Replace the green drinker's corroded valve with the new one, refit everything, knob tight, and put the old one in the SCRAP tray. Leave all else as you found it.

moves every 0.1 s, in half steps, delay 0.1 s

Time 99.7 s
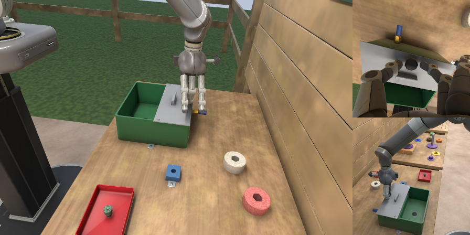C535 R519603438500600500521500402044t500465676i530621660m500533678r470625657e441474447

R500500500500392500500
R500498500500392500500
R499498499500392500500i500503497
R499500499500390500500
R500500500501392501500
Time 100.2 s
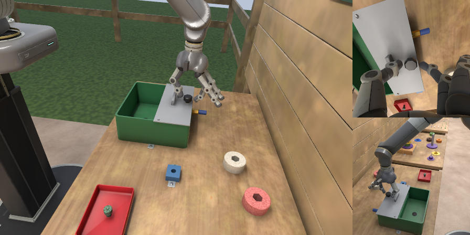C535 R519603438500600500595500470044t500465676i530620661m500533678r470625657e442472436

R500500500501392501500i500503497
R500500500500390500500
R500500500500390500500i500503497
R500500500500392500500i500503497
R500500500500392500500
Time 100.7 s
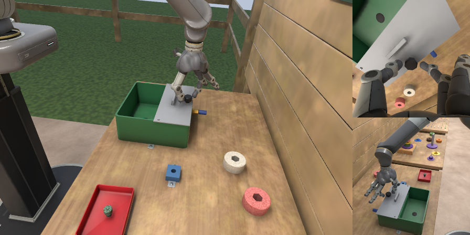C535 R519603438500600500573500568044t500465676i530617663m500533678r470625657e442473425

R499500499500390500500
R500500500500392500500
R500500500500394500500i500506495
R500500500500396500500i500509492
R500502500500396500500t500504499i500508494m500495499r500499501
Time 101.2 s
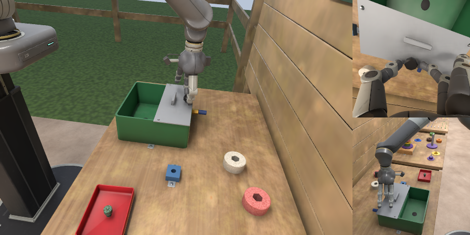C535 R519603438500600500477500597044t500465676i530616665m500533678r470625657e443475416

R500504500500396500500t500503500i500507494m500497500r500500499
R500504500500396500500t500505500m500491500r500500499
R500504500500398500500m500496501r500501499e502518465
R499502499500434500500t500504500i500501499m500496500
R500502500500476500500t500504500m500502500
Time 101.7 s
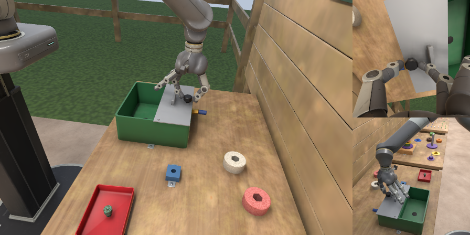C535 R519604438500600499406500533034t500469676i530624657m500527678r470624657e443479407

R500500503t500504500
Rt500501500m500496499r500499501
Rt500508497i500497503m500483495r500495504
Rt500516494i500493506m500472490r500493506
R500500500500502500500t500518493i500493506m500471488r500493506
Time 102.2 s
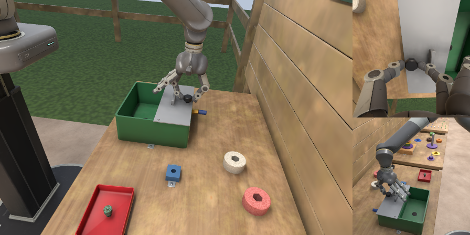C535 R519604438500600499403500523029t500472676i530624657m500525678r470624657e443480406

R501498499500534500500i500492506m500473489r500492506
R501498499500576500500t500516494i500492506m500475490r500492506
R500498500500600500500t500515495i500492506m500476491r500492506
R500498500500606500500i500492505r500492505
R500498500500606500500i500492505m500477491r500492505
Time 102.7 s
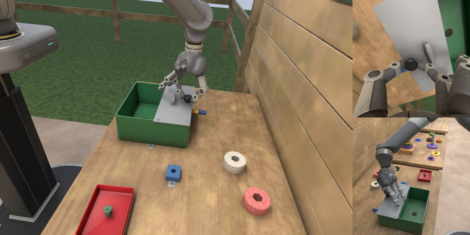C535 R519604438499600500425500566027t500473675i530613667m500524677r470612667e443478410

R500498500499606499500i500493504r500492505
R500498500499606499500i500492504m500477492r500492505e498490524
R500498500500606500500t500514496i500493504r500492504
R500498500500606500500
R500498500500606500500i500495502m500478492
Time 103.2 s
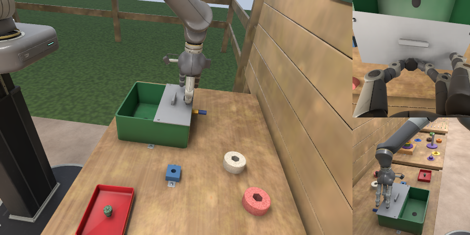C535 R519604438500600500517500599027t500473675i530601673m500524678r470600674e443475417

R500500500500606500500t500513496i500497501m500479493r500497501
R499500499500610500500m500480493r500497501
R499500499500610500500t500512496i500498501m500481493
R500500500500612500500
R500500500500612500500m500482493
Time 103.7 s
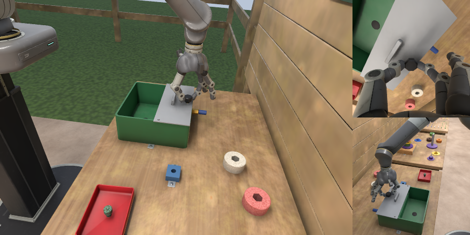C535 R519604438500600500594500535027t500473675i530596676m500524678r470595676e443473426

R500500500500612500500m500482494
R500500500500612500500
R500500500500610500500
R500500500500610500500
R500500500500612500500
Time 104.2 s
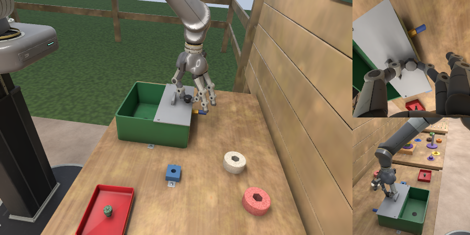C535 R519604438500600500575500434027t500473675i530595676m500524678r470595676e442473437

R500500500500612500500
R500500500500610500500
R500500500500610500500
R501500501500612500500
R501500501500612500500
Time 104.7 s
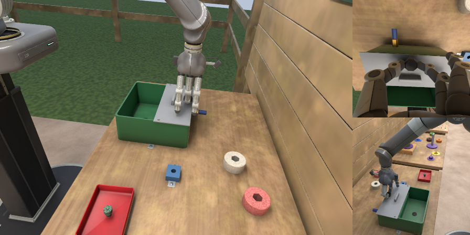C535 R519604438500600500478500403027t500473675i530595676m500524678r470595676e441475449

R500500500500610500500
R500500500500612500500t500511497m500482494
R501500499500612500500
R501500499500612500500t500507498m500488496
R501500499500612500500t500502499m500497499
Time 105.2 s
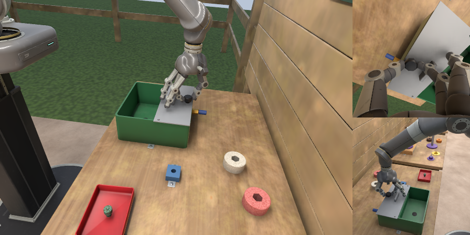C535 R519604438500600500404500474027t500473676i530595676m500524678r470595676e440480462

R501500499500596500500t500499500m500501500
R500500500500554500500t500497500m500502500
R500500500t500496500m500502500
Rt500494500i500504498m500505500r500504498
Rt500494500i500516491m500507500r500515492
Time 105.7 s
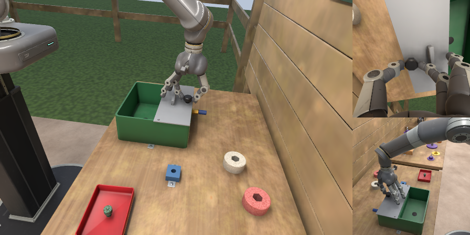C535 R519604438500600500408500540033t500471676i530595676m500527678r470595676e440485470

Rt500496500i500520488m500505500r500520489
Rr500520488
R499500499500486500500i500514490r500516489
R500498500500444500500i500511492r500511492
R500496500500406500500i500509493
